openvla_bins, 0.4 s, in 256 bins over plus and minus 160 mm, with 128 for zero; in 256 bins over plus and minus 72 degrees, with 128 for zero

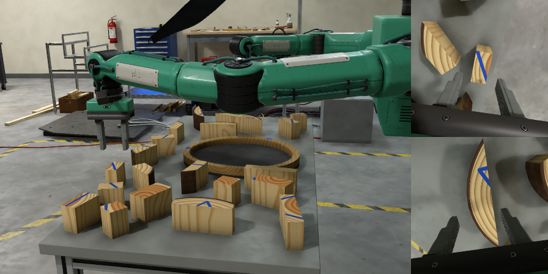R 135 -131 1688, 2 96 28, -63 23 -74, 65. L -238 21 1172, 4 96 28, -99 -1 16, 51. Camera 441, -3 -96 -27

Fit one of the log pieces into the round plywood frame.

130 159 133 128 128 128 150 128 128 128 128 128 128 118
